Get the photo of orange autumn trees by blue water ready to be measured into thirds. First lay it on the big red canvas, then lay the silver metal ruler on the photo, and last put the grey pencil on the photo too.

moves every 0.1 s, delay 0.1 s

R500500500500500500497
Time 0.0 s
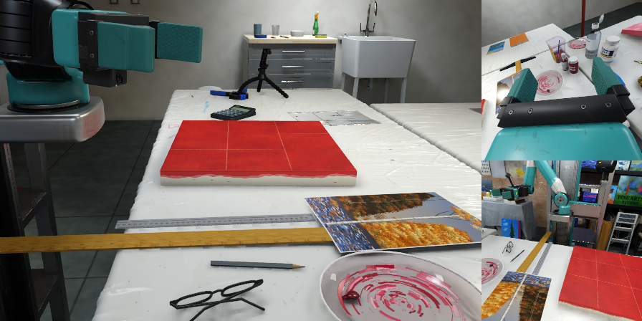C519 R484509360594507466467497406094e418445390

R501501501498500501500
R503503502494499503496
R506507505489498507500
R509511508483497510497
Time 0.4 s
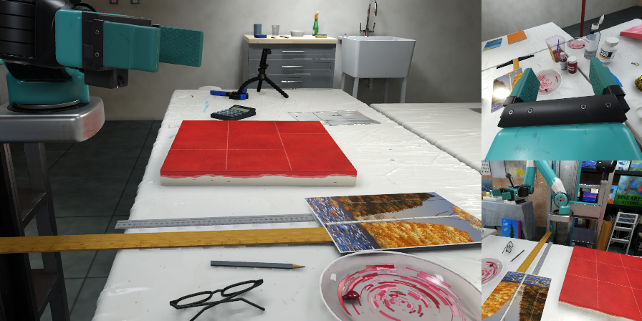C519 R485509360594508467468491406087e418446390

R512515511477495514500
R514519512472494517496
R515519513470493517500
R516520513468491517497
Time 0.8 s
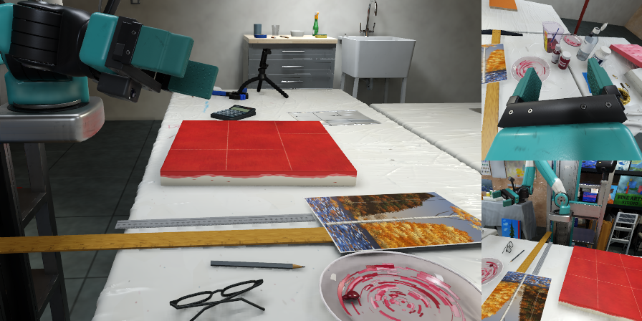C519 R490516365594517469480453414080e422446390

R516520513468490517500
R516521513469489518496
R515520514470489517500
R515520514469488517497
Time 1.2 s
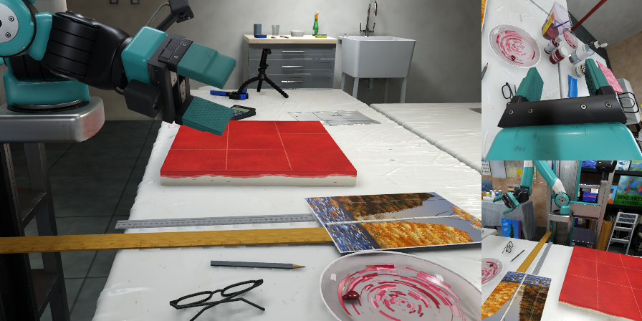C519 R497525370592528473507418443073e429446391

R515520514470487516500
R515519513471486516496
R515520513471485516500
R516520513470484515497
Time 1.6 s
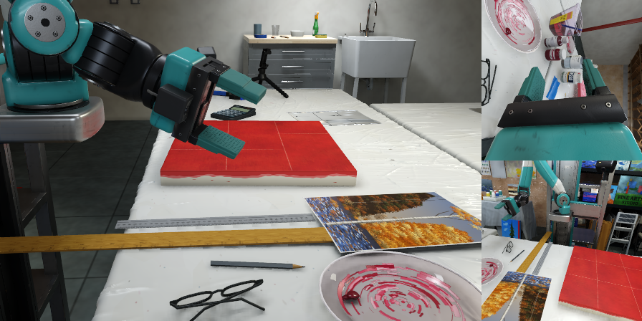C519 R505534376589539477539408493066e439447395

R515520513471483514500
R515520514471482515496
R514519514473482514500
R515519514472480514497
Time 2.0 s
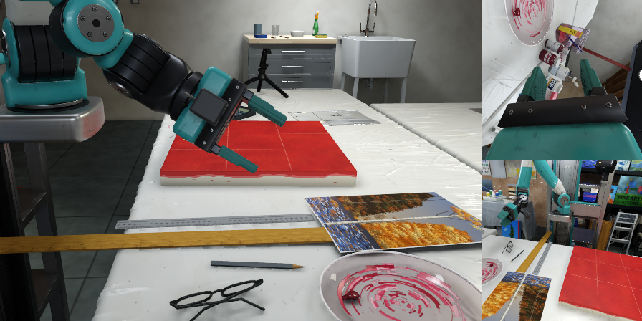C519 R510541381586548480552422534059e445448397

R515520513472479514500
R515519513474479513496
R515519513474479513500
R515519514474478512497
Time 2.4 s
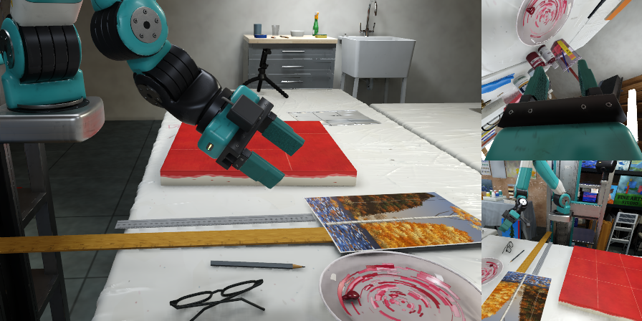C519 R518551387580558485545459579052e455450402

R515520514475476512500
R514520513476476512496
R515520514475475511500
R515519514476474510497
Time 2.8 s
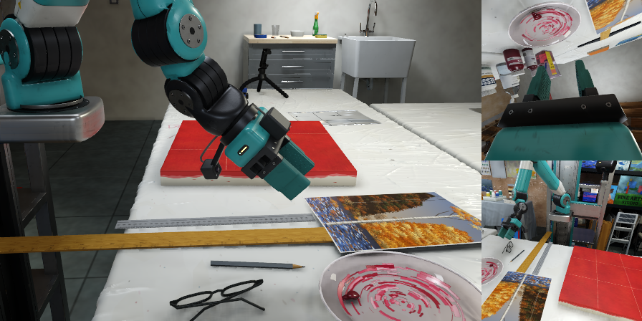C519 R523558392574566489521493597045e461452405

R515519513477473510500
R515519513477472510500
R514519513478473510500
R514519514479472509500
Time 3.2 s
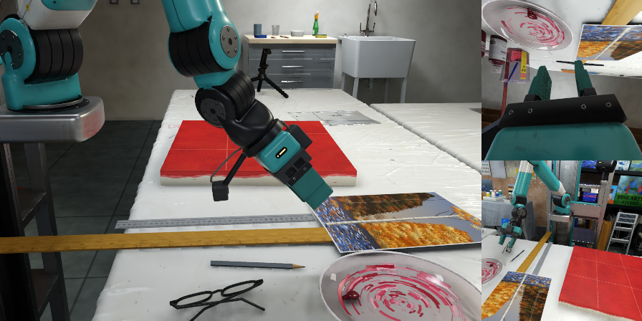C519 R531567398566574494476529592042e471458410

R514519513480471509500
R513518512481471508497
R512517512481470507500
R511516511482469507500
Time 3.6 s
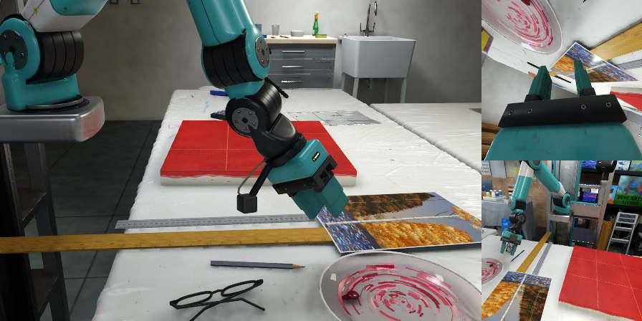C519 R536574403559580498441545567039e476462412

R511516510482468507500
R510516510484469507500
R509515510485470506500
R508512509487473504500
